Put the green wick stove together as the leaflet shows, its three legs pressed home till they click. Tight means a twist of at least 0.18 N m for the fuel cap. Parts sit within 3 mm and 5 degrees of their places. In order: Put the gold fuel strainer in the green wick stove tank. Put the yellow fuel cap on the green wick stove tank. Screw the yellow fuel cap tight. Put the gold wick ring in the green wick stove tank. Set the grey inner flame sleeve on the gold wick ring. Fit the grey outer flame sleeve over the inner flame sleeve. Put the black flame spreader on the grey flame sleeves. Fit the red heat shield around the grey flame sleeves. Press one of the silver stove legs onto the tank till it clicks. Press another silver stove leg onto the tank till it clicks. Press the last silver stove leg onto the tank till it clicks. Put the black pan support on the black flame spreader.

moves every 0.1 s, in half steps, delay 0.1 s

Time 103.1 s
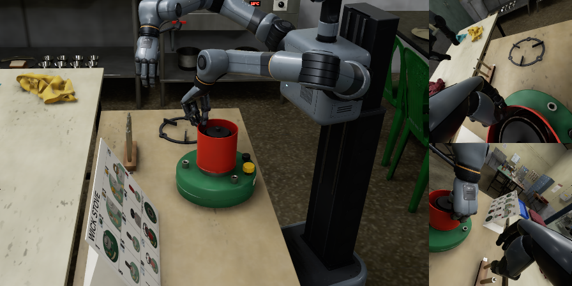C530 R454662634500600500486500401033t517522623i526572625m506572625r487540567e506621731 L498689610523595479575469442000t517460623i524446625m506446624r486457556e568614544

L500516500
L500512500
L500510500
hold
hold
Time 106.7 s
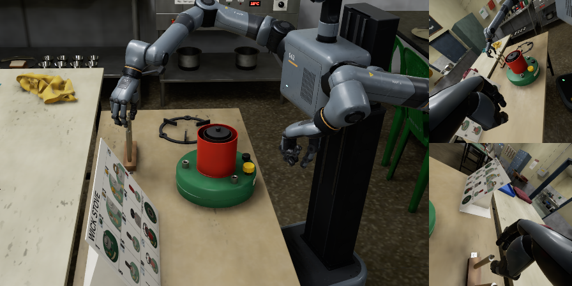C530 R435692623500600500453500412033t517522623i526572625m506572625r487540567e498630717 L557662515500600500579500439009t516466624i525440625m506441625r487460566e650629541

L500500500
hold
R500502500
R500514500
R500530500
R500544500
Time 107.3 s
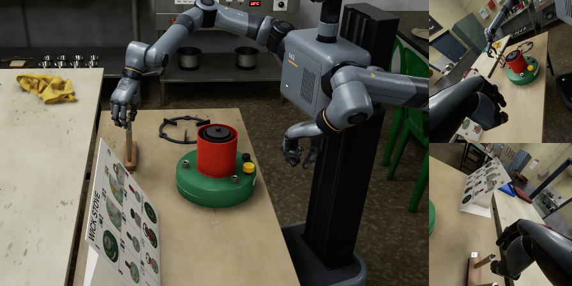C530 R435694623500600500453500412033t517522623i526572625m506572625r487540567e498630716 L558662514500600500580500439009t516466624i525440625m506441625r487460566e650628541

R499550498500498500500t500503500i500496500m500497500
R500542500t500505500i499494500m500495500e494514492
R502530499i499494500m500495500e498504494
R502514499t500504501i499494500m500494500
Rt500503501i499494500m500494500
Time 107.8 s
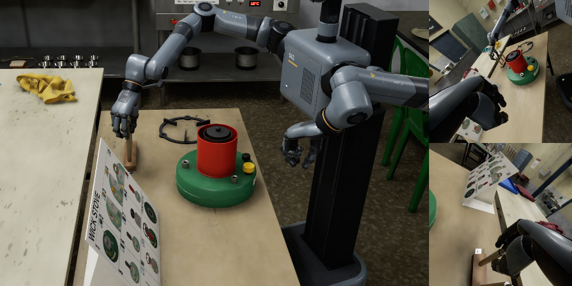C530 R435705623500600500454500411023t517527623i525566625m506567625r487540567e496634715 L558662514500600500580500439009t516466624i525440625m506441625r487460566e650628541

Rt500504500i499493500m500494500
Rt500506500i499493500m500494500
Rt500506500i499493500m500494500
Rt500506499i499493499m500494499
Rt500503499i500497499m500499499
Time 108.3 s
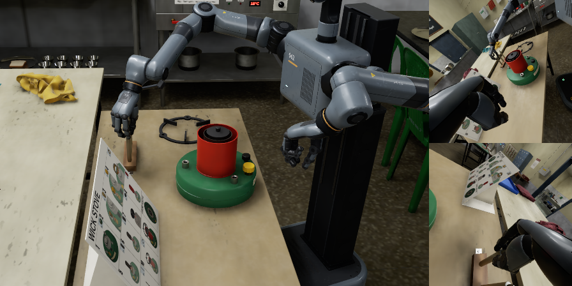C530 R435705623500600500454500411009t517532624i524556626m506558625r487540567e496634715 L558662514500600500580500439009t516466624i525440625m506441625r487460566e650629541

Rt501509497i500495498m500497498r500500499
Rt502516495i499493497m500495497r500500497
Rt502518494i499491496m500493496
Rr500500497
Ri499491497m500492497r500500497
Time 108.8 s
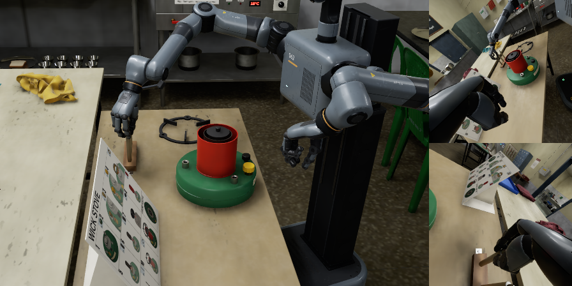C530 R435705623500600500454500411006t516534624i524555625m506557624r487540564e496634715 L558662514500600500580500439009t516466624i525440625m506441625r487460566e650629541

Rr500500497
Rr500500497
R500496500
R500486500r500501497
R500472500
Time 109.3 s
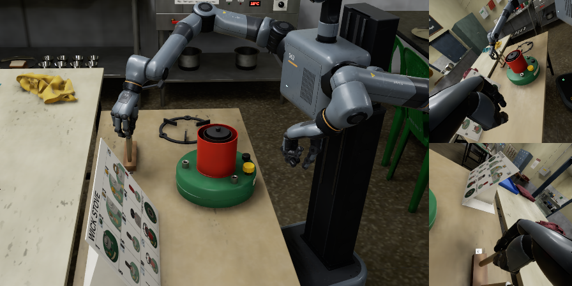C530 R435705623500600500454500411006t516534624i524555625m506557625r487540560e496634715 L558662514500600500580500439009t516466624i525440625m506441625r487460566e650629541

R501462502
R501454502r500501499
R505438497
R514420493
R532406483500498500500e512458507
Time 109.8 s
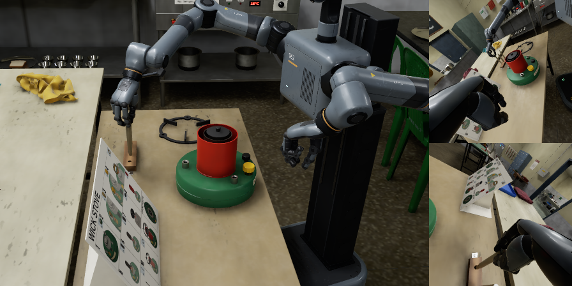C530 R436692622500600500454500411006t516534623i524555625m506557625r487542557e497631716 L557662514500600500580500439009t516466624i525440625m506441625r487460566e650629541

R553400474500496500500e514450503
R574408462500496500500
R588426455502496499500
R600440447502494499500
R604448447500494500500
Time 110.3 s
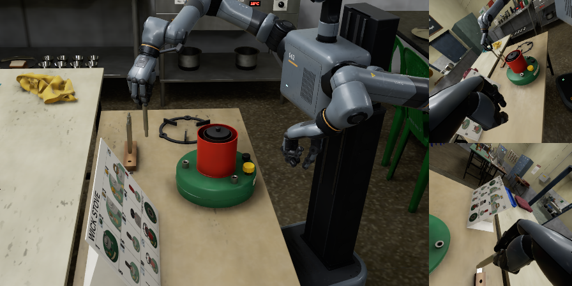C530 R454669613500600500457500410006t516534623i524555625m506557625r487542557e501619717 L558662514500600500580500439009t516466624i525440625m506441625r487460566e650628541

R606452446500494500500e510464483
R604450447500494500500e511462473
R606450446500494500500e510464469
R606452446e510466464 L500500500
R604452447501496497500e511466459
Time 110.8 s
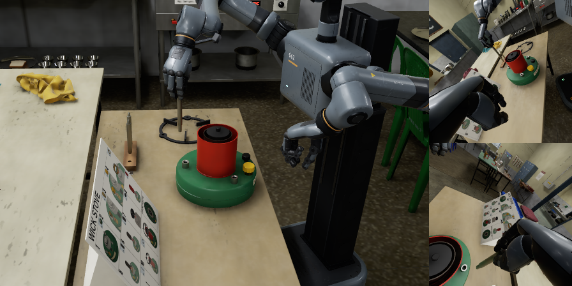C530 R482655598499600500462500408006t516534623i524555625m506557625r487542557e504610712 L558662514500600500580500439009t516466624i525440625m506441625r487460566e650628541

R602454448502494499500e515466454
R606460446500494500500e516466448
R609474443500494500500e517470443
R602512448500494500500e512480443
R588552455500494500500e506494445
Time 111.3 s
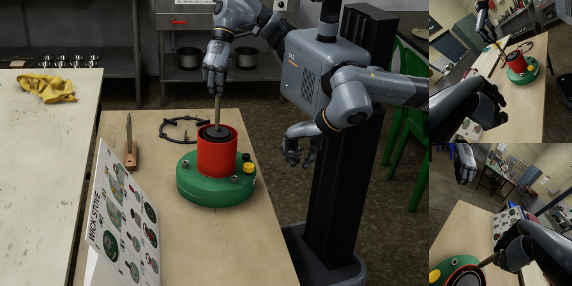C530 R511646583500600500466500406006t516534623i524555625m506557625r487542557e508601699 L558662514500600500580500439009t516466624i525440625m506441625r487460566e650628541

R559584470499496498500e495510457
R533602485e487524470
R512596497499498498500e483530482
R504582502e484528487
R499558503t503516495i499490496m500492496r500501499e487522492
